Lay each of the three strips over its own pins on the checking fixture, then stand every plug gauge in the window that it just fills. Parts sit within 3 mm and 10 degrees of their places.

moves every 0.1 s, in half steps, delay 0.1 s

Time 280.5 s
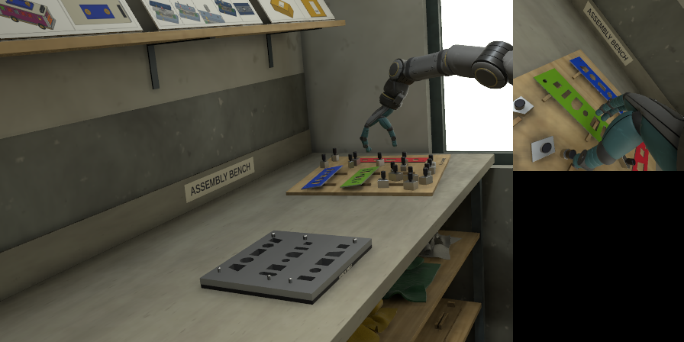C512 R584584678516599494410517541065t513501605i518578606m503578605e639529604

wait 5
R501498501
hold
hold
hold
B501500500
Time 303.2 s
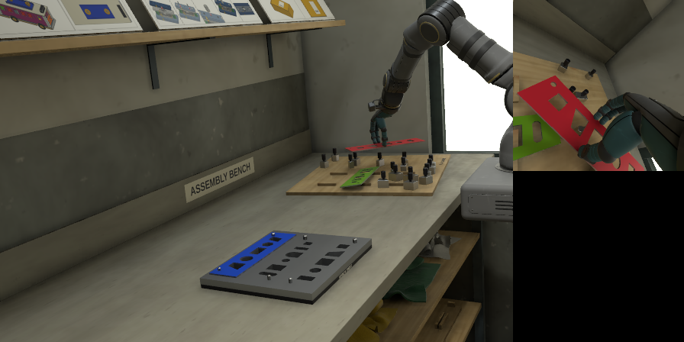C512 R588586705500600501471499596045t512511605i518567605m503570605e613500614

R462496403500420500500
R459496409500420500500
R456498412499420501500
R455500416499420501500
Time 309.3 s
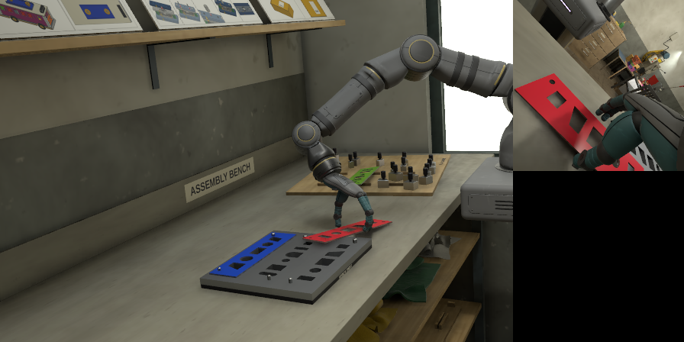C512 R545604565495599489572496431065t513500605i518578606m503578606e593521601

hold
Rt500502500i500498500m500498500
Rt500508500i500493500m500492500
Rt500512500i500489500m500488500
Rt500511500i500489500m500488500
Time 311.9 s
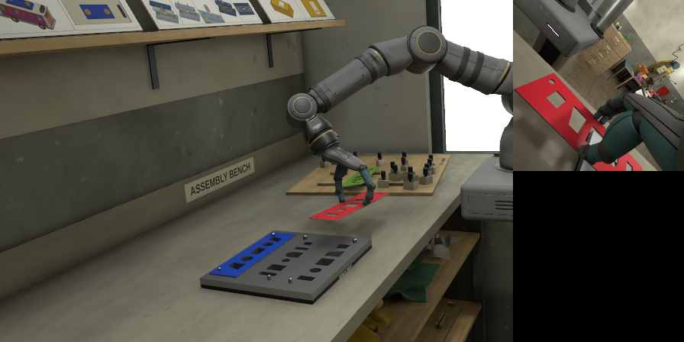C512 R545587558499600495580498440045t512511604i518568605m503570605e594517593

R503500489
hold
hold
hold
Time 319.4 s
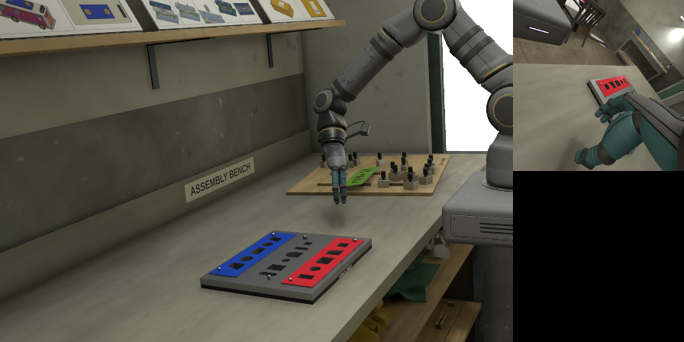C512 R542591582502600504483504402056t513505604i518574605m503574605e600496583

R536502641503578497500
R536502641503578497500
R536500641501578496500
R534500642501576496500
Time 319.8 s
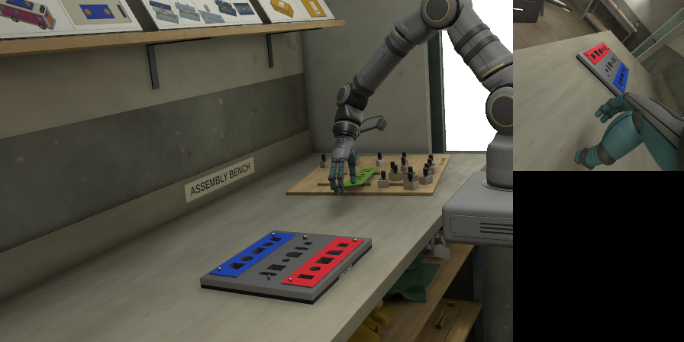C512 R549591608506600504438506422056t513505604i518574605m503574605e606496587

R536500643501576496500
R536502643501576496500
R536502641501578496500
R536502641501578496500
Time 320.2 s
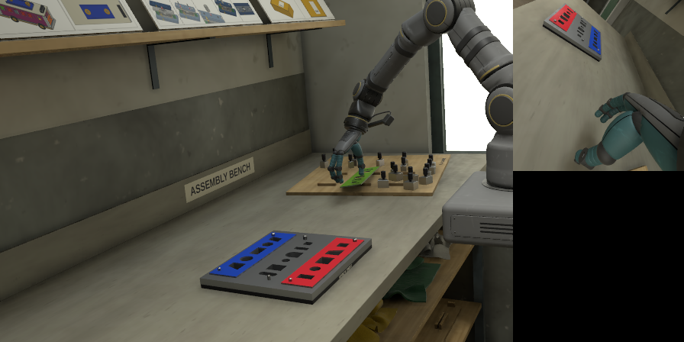C512 R555591631509600501411509455056t513505604i518574605m503574605e609498593

R536502641501578496500
R536502641501578496500
R536500641501576496500
R532500631501572496500
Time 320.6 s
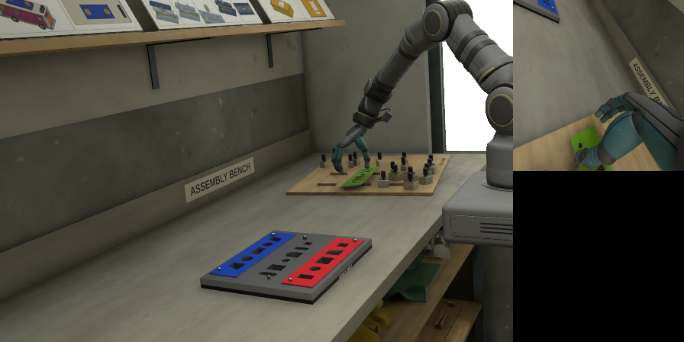C512 R561592654511599496401511498056t513505604i518574605m503574605e610502598

R529500616503564497500
R523500592503550497500
R517500570501538499500e486528517
R509500541501522499500
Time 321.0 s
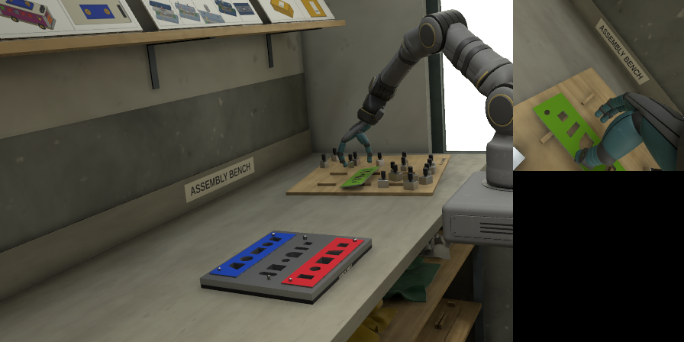C512 R565592673511599492406513532056t513505604i518574605m503574605e609508603

R502500520
hold
hold
hold
R500500500500500500500
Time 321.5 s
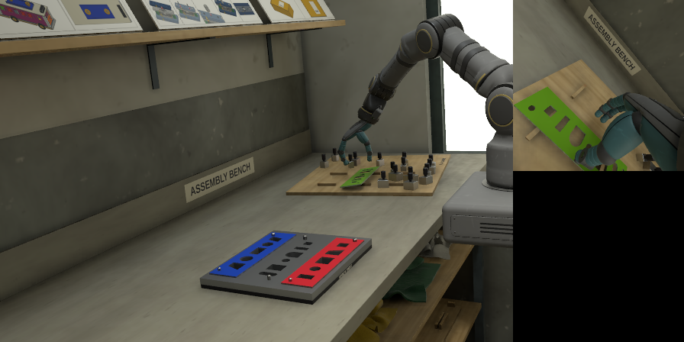C512 R566592676511599492409513539056t513505604i518574605m503574605e607510604

R500502500t500497500i500503500m500503500
R496514499t500496500i500504500m500504500
R493530498i500504500
R496544496500498497500
R500550497
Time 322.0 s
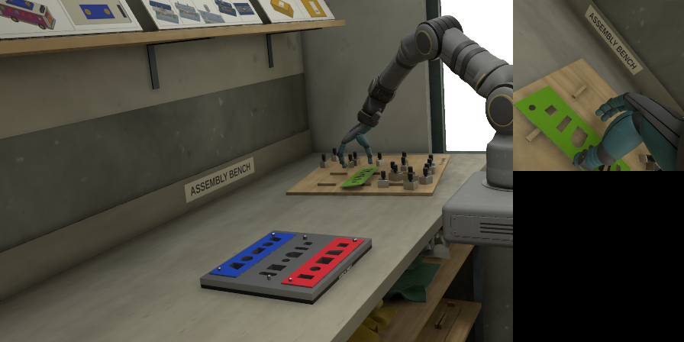C512 R566594676511599492409513539063t513502604i518577605m503577605e607511605

R503546494t500499500
R503536497500500500500
R503522497
hold
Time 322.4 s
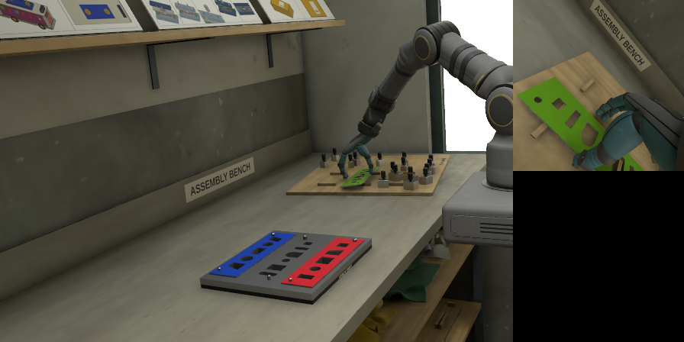C512 R566602675512599492409514538065t513501604i518578605m503578605e606514607

hold
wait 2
Rt500506500i500495500m500495500
Rt500512500i500489500m500489500
Rt500512500i500489500m500488500
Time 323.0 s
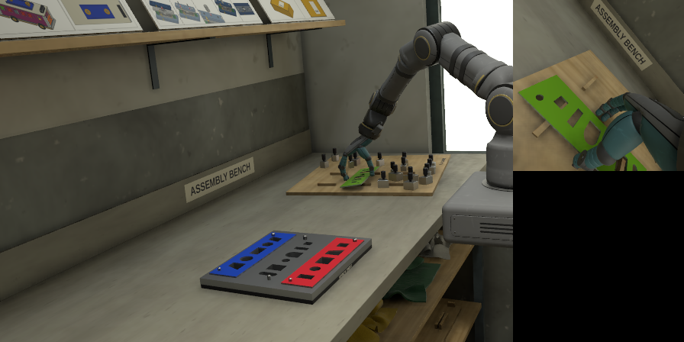C512 R566603675512599492409514538065t513501604i518578605m503578605e606514607

Rt499500500i500497500m500498500
Rt500506500i500497500m500498500
Rt500509499i500495499m500497499
R500500500t501512499i500493499
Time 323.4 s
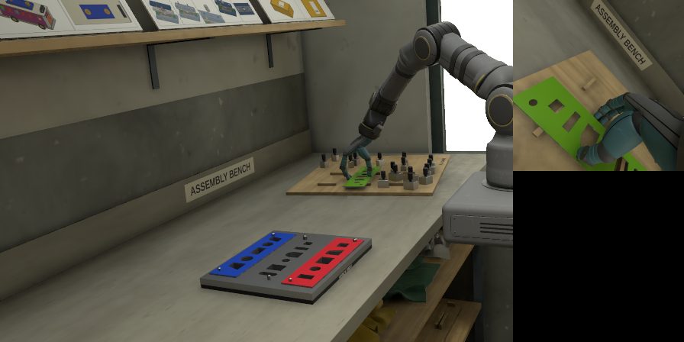C512 R566603675512599492409514538048t512509605i518569606m503569606e606514607

Rt500501500i500499500m500496500
R500502500t500500501i500499500m500500501
Rt500505499i500495500m500498500
Rt501514498i500490499m500495499
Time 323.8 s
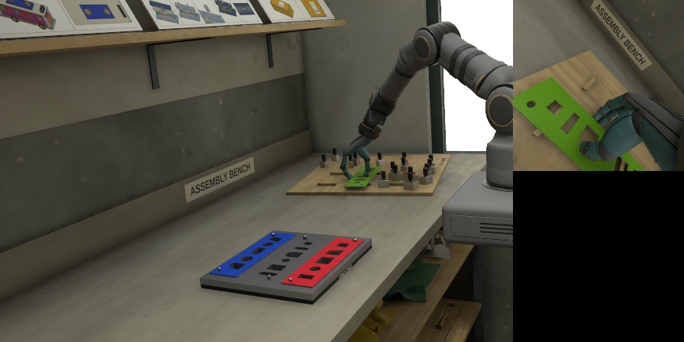C512 R566602675512599492409514538037t513516604i518565605m503565605e606514607

Rt501516496i500489498m500494498
Rt501511498m500495499
Rt499490502i500505501m500501501
hold
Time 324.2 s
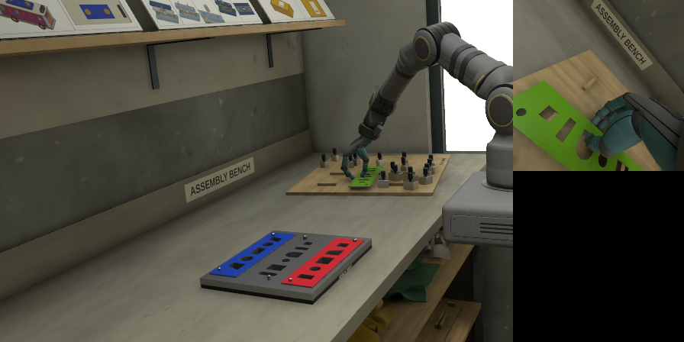C512 R566603675512599492409514538015t514529602i518555604m503560604e606514607

Rt499488502
hold
hold
hold
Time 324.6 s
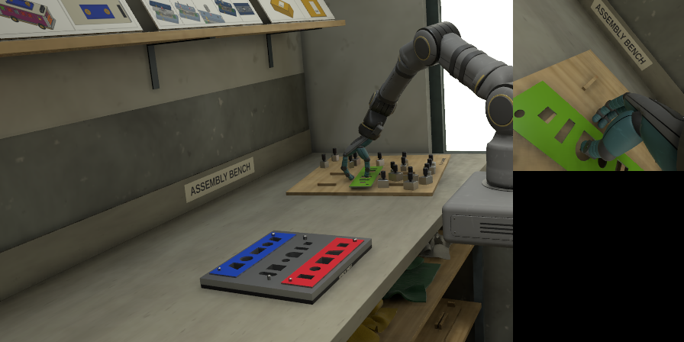C512 R566603675512599492409514538033t512517604i518562605m503562605e606514607

R500496500
R500478500t500494500i500506500m500506500
R501456499t500489500i500511500m500511500
R510434499504496507500t500485500i500515500m500515500
R521426496507494513500
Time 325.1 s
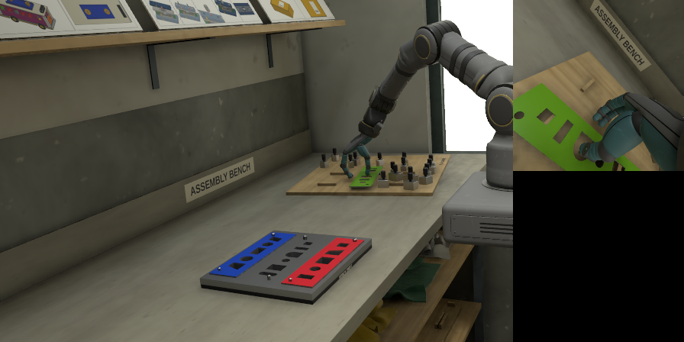C512 R566600675512599492409514538042t512512605i518567605m503567605e607513606

R530446496511490520500
R531470495512490521500
R524492496510492516500
hold
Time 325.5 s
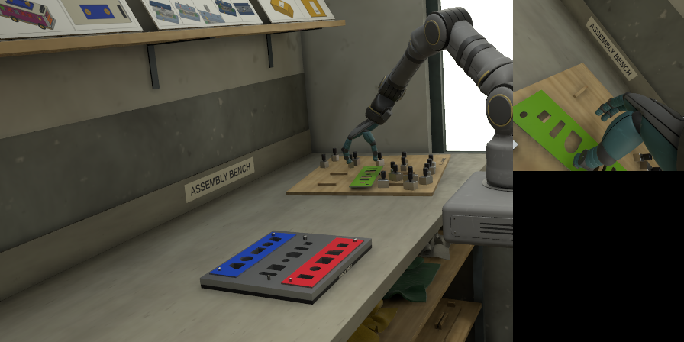C512 R570591675503600498406504534064t512501604i518578605m503578605e613506604

hold
hold
hold
hold
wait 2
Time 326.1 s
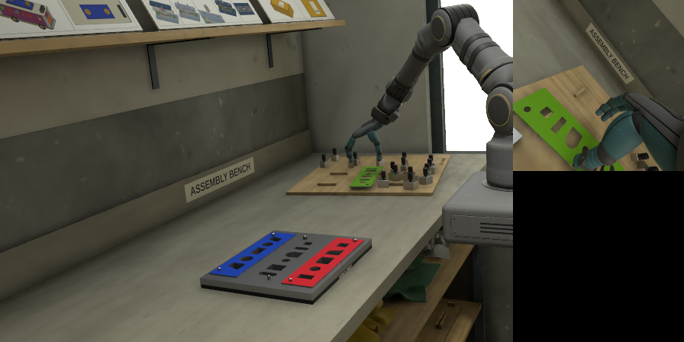C512 R571591675500600500405500533065t512501604i518578605m503578605e615505604

R500502500
hold
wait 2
R500516500
R501532501499498501500
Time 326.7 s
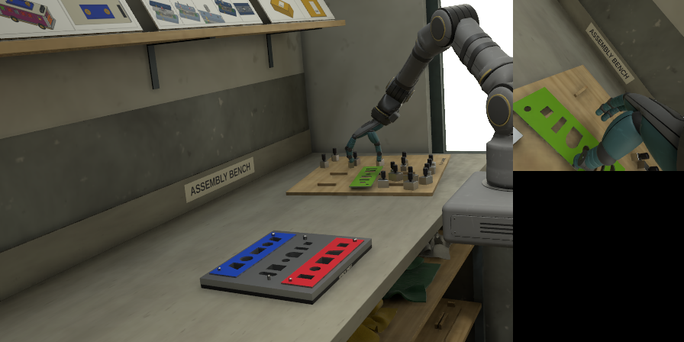C512 R571591675500600500406500533065t512501604i518578605m503578605e615505604

R501548501
R500554503
R497548500
R497538500
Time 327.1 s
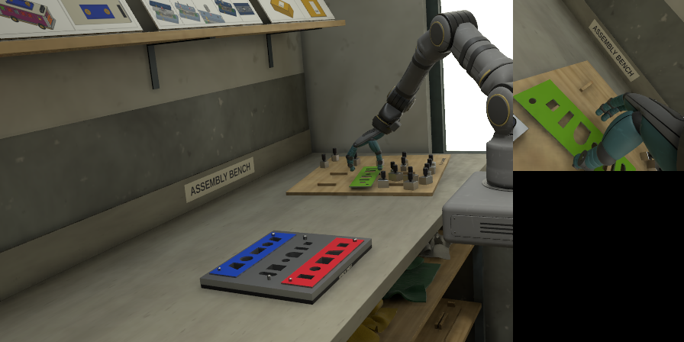C512 R572597675499600499405499532065t512501604i518578605m503578605e616508607

R500522500
hold
hold
hold
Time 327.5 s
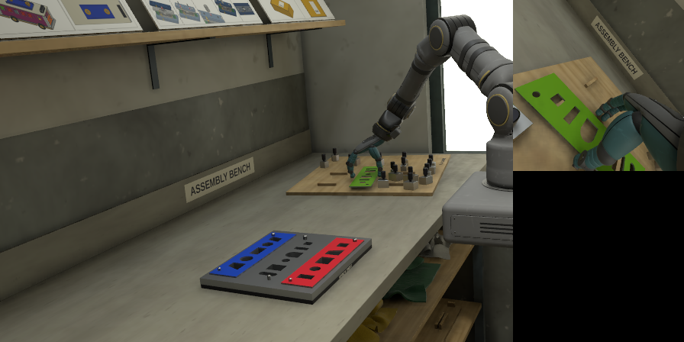C512 R571602675499600500405499532065t512501604i518578605m503578605e616510608

Rt500503500i500497500m500497500
Rt500509500i500492500m500492500
Rt500512500i500488500m500488500
Rt500512500i500488500m500488500
Rt500503500i500499500m500500499
Rt501508499i500496499m500497499
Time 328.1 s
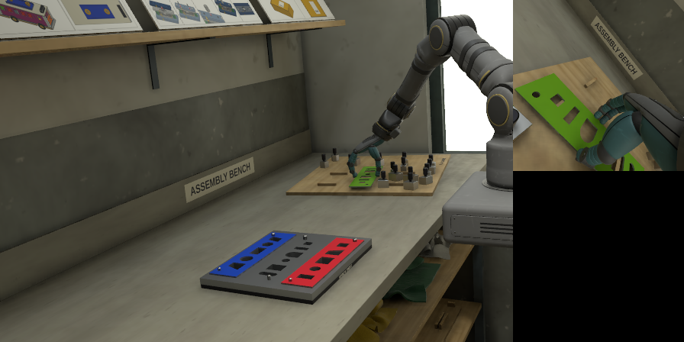C512 R571602675499600500405499532048t512509605i518568605m503570606e616510608

Rt501508499i500496499
Rt501510499i500494499m500496499
Rt501511499m500495500
Rt501512499i499493500
Rt501513499i499492500
Rt501514498m500494499
Rt501515498i500491499
Rt501517498i500490499
hold
R500494500
R500474500
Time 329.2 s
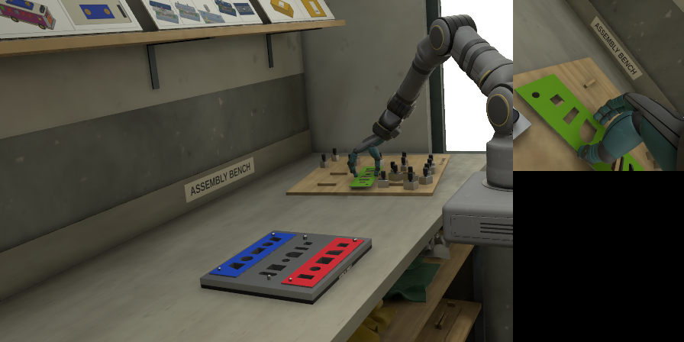C512 R571602675499600500405499532045t512511605i518567606m503569605e616510608

R499444496500498500500
R496412490500494500500
R488408470500480500500
R476428440500458500500
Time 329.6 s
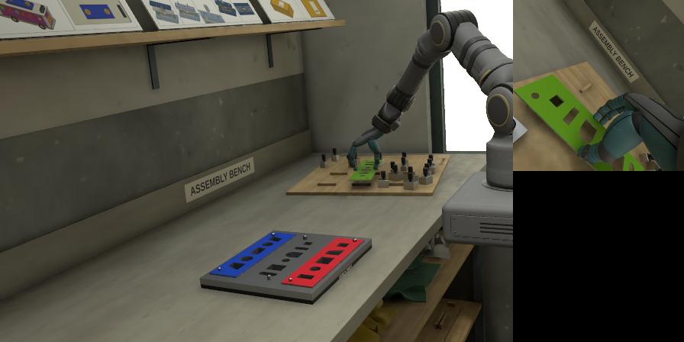C512 R571597675499600500405499531044t512511605i518567606m503569605e616507606

R465458412500440500500
R459482395500428500500
R457496389500424500500
R455500388500424500500
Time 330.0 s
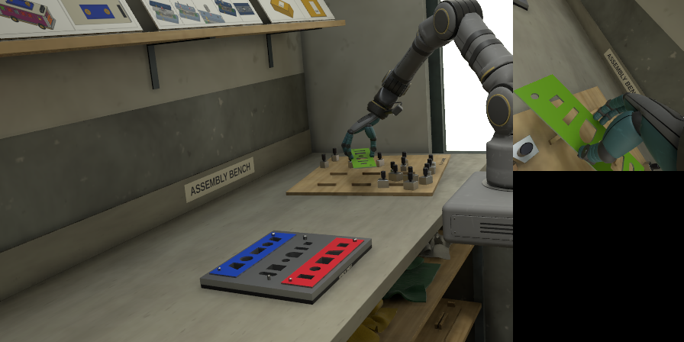C512 R567586665499600500400499509044t512511605i518567606m503569605e616501600

R455502388499424499500
R457502386499422499500
R455502388497422500500
R455502388497422500500
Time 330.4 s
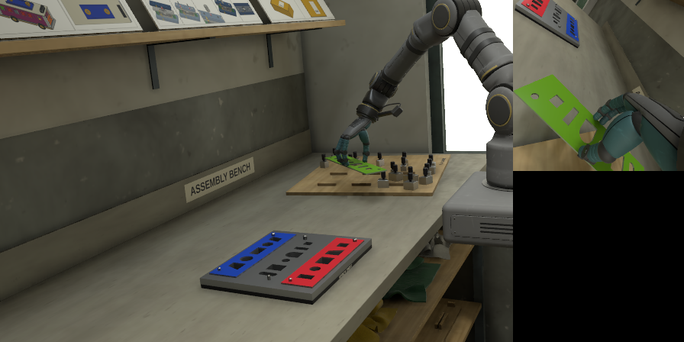C512 R560586647499600500406500467044t512511605i518567606m503569605e614499598

R455502388499424501500
R457502389500424500500
R457502389500424500500
R457500389499424499500
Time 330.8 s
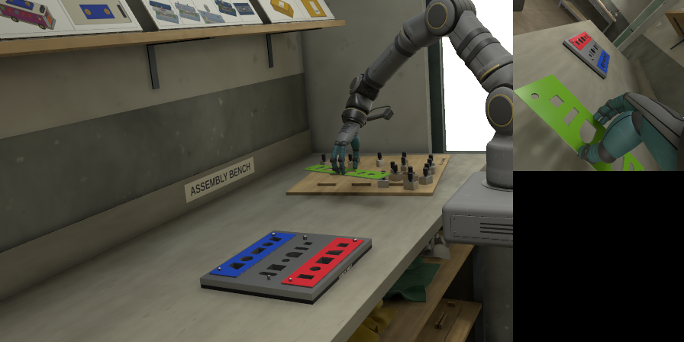C512 R552586626499600500432499426044t512511605i518567606m503569605e610499596

R457500389499424499500
R457500389499424499500
R457500389499424501500
R457502389499424501500e447516474
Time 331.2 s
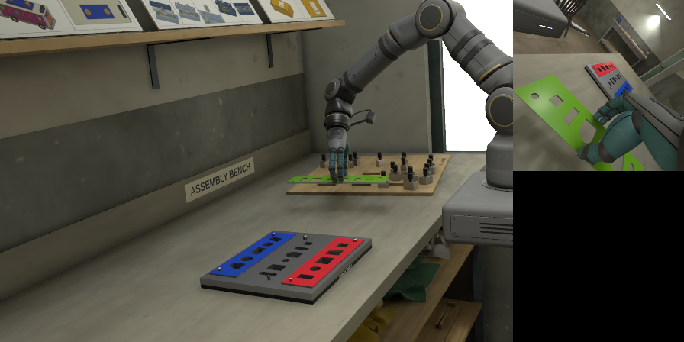C512 R545586608500600499470500405044t512511605i518567606m503569605e604501593

R457502389499424501500
R458502388499424499500
R457500389500426500500
R458500390500426500500
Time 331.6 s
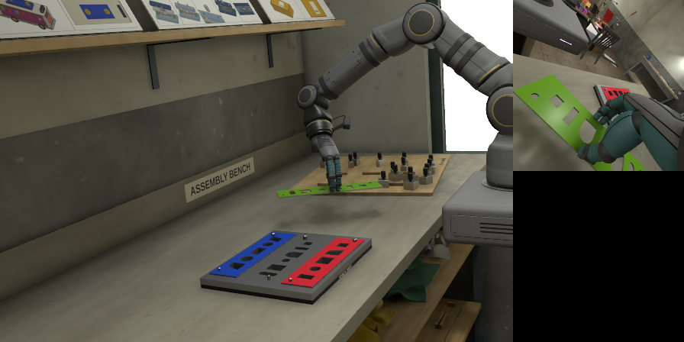C512 R538587589500600499513499401044t512511605i518567606m503569605e595504589

R458500390500426500500
R457502389500424500500
R458502390499426501500
R459502395499428501500
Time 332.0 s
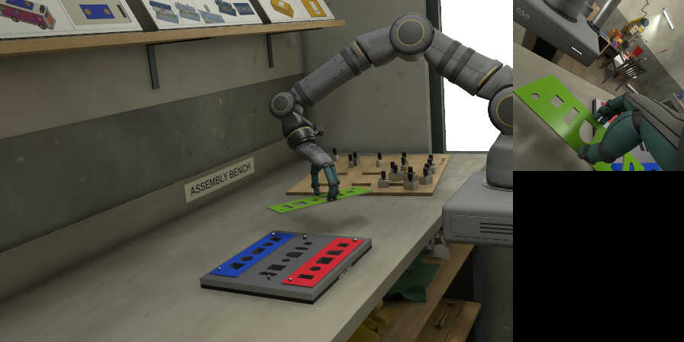C512 R531587571501600499552499415044t512511605i518567606m503569605e585510582

R463500405499436501500
R469500419500444500500
R478500440500460500500
hold
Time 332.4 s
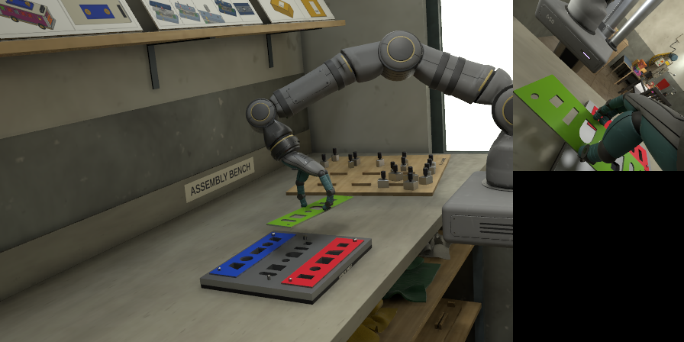C512 R524587555501600499581499441044t512511605i518567606m503569605e576518573

hold
hold
hold
hold
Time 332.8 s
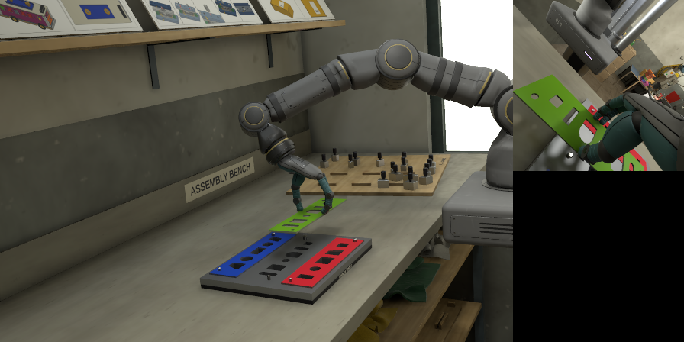C512 R523588551501600499586498449044t512511605i518567606m503569605e573521569

hold
R501498501500498500500
R500496503
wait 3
B500501500
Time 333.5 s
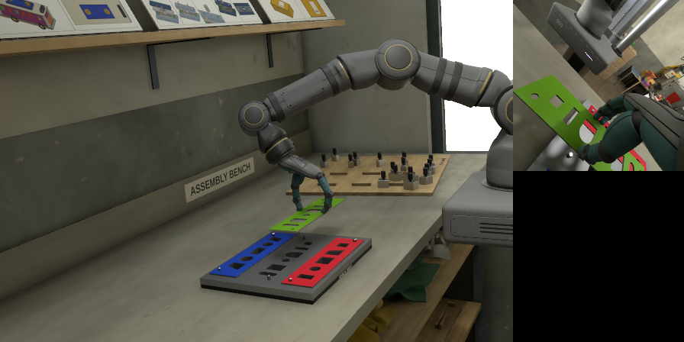C512 R523587551501600500586499450044t512511605i518567606m503569605e573521569

B500510500
B500525500
B500540500
B500549500
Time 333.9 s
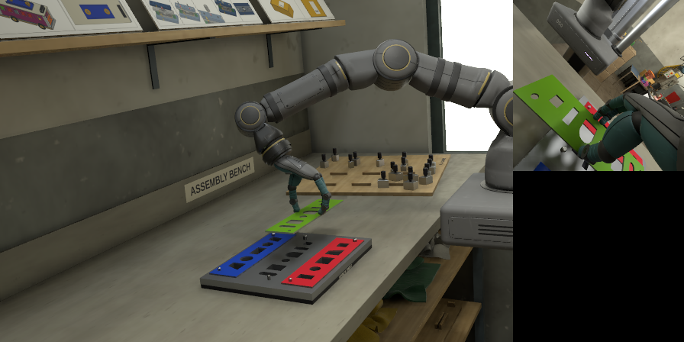C512 R520587546501600499586499450044t512511605i518567606m503569605e571521565

B500549500
B500540500
B500524500
hold
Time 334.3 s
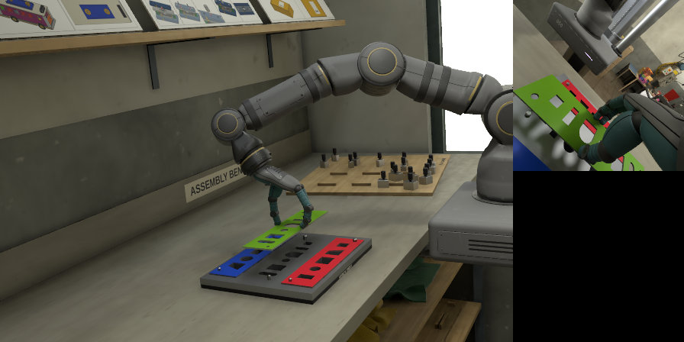C512 R510588529502600500586499450044t512511605i518567606m503569605e561521549

hold
hold
hold
hold
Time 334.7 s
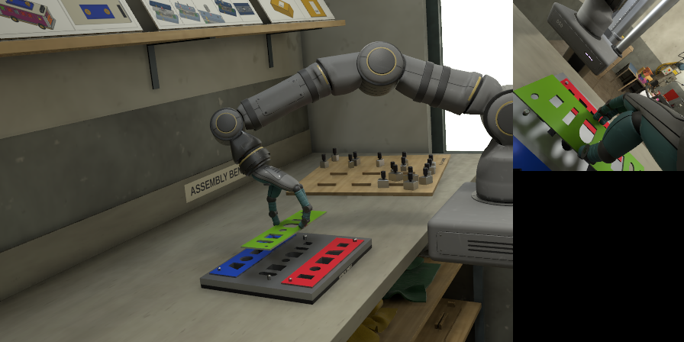C512 R510587530501600499586499450044t512511605i518567606m503569605e560521548

hold
hold
R501520501503500500500
R503540500
R503554500504502501500
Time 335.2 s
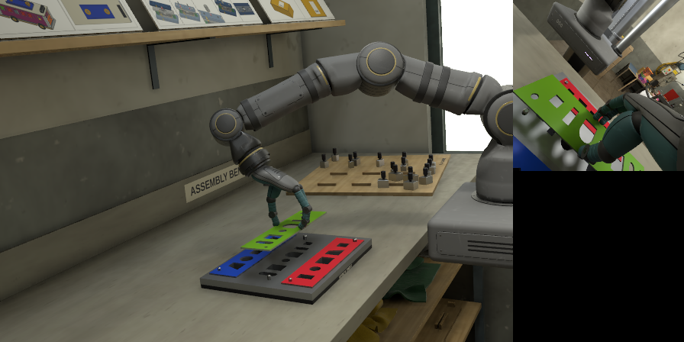C512 R510588529501600500586499450044t512511605i518567606m503569605e560521547

R501552501
R501538501
R501522501500500500500
hold
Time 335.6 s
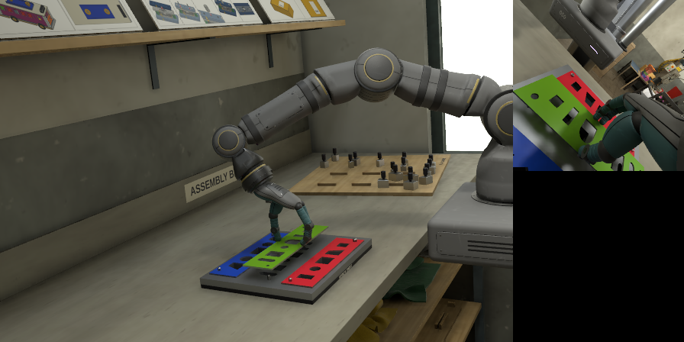C512 R510596529501600502586500449044t512511605i518567606m503569605e559524547

hold
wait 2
R500500500
R499502499
hold
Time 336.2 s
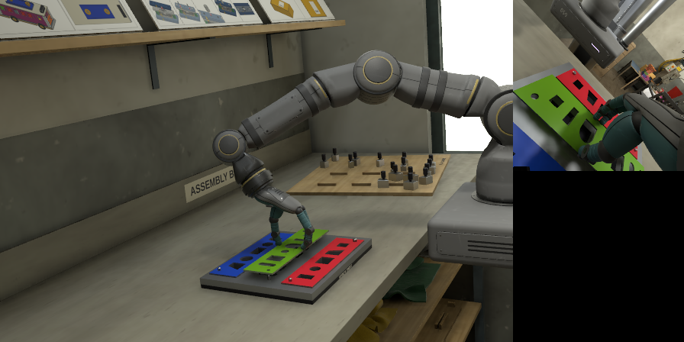C512 R510598529501600502586500449044t512511605i518567606m503569605e559525547

R500502500
R501504501
hold
R500506503
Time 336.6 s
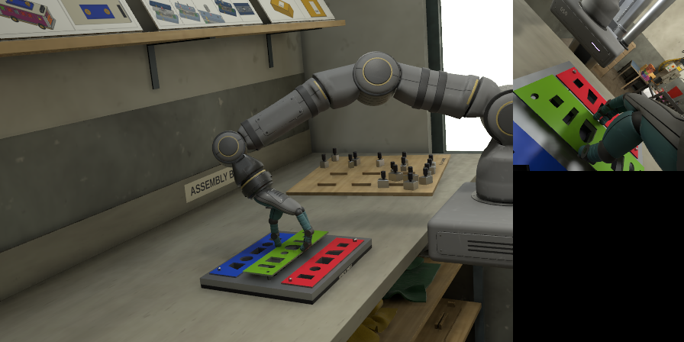C512 R510598529501600502586500449044t512511605i518567606m503569605e558526547

hold
R501506501
R501506501
R501508501
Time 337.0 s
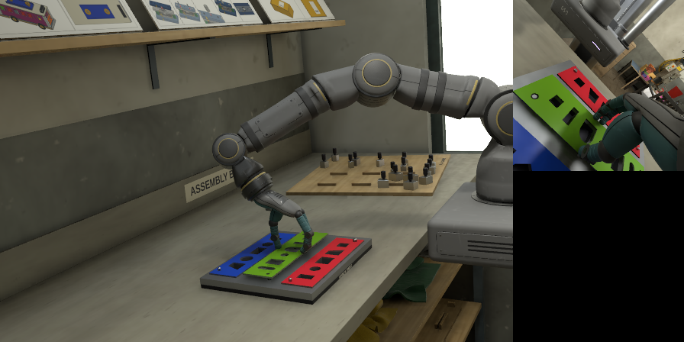C512 R510599529501600502586500449044t512511605i518567606m503569605e558526547

R501508501
R500508500
R501506501
hold
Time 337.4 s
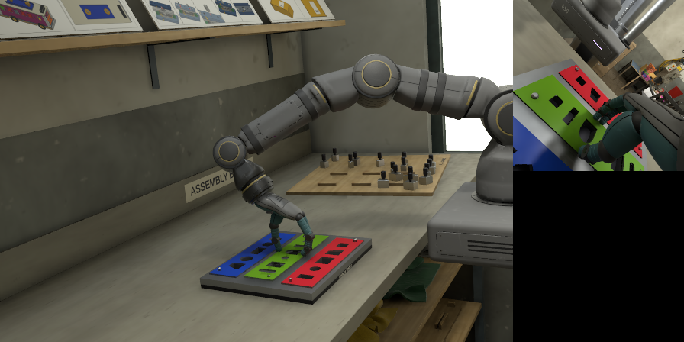C512 R510601529501600502586500449044t512511605i518567606m503569605e558527547

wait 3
R500500500t502515498i499492499
Rt501506499i500497499m500498499
Rt501497500i500504500m500503500
Rt501494500i500507500m500504500
Rt501493500i500507500m500505500
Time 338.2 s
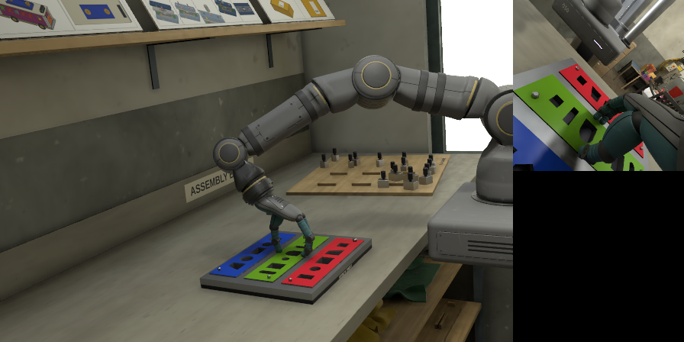C512 R510601529501600502586500449045t512511605i518567605m503570605e558527547

Rt500493500i500505500m500503500
Rt500495500i500501500m500501500
Rt500499500
R500488503t500501500
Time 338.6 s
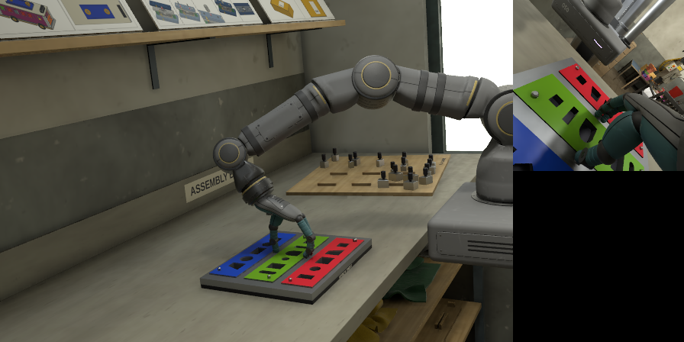C512 R510601529501600502586500449058t513503605i518574606m503574605e558527547

R500470503
R500450503
R501434501
R501440501
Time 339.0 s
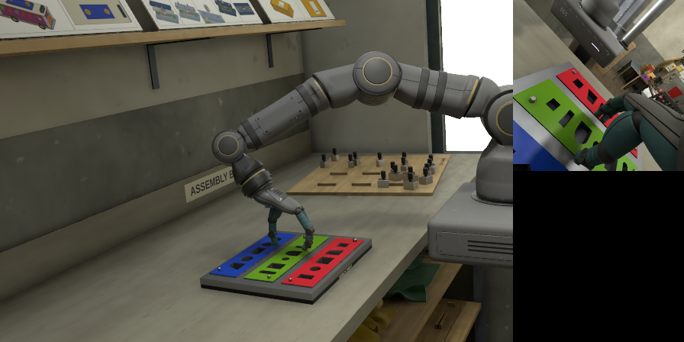C512 R510597529501600502586500449057t513504605i518574606m503574605e558526547

R501460501
R501482501
R501494501501500499500
hold
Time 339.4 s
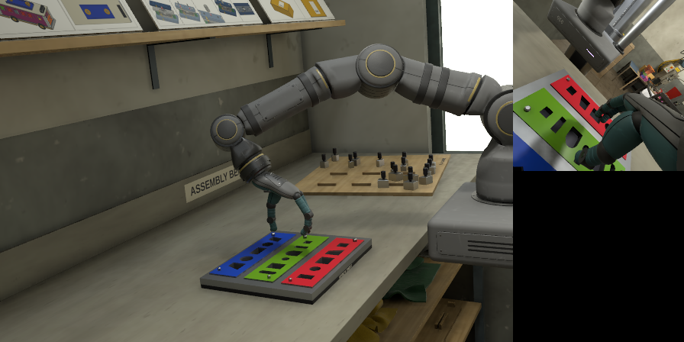C512 R510590529501600502586500449057t513504605i518574606m503574605e560522547

hold
hold
Rt500499500i499502500m500495499
Rt500494500i498507500m500482492
Rt500489499i496512499m501466474
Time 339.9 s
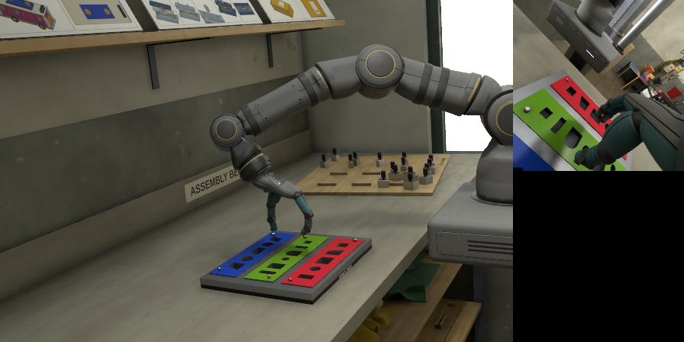C512 R510590529502600502586500449057t513504605i518574606m503573605e560522547

Rt500487499i496513498m502469466
Rt500490498m502482467
Rm501494480
Rm500499492
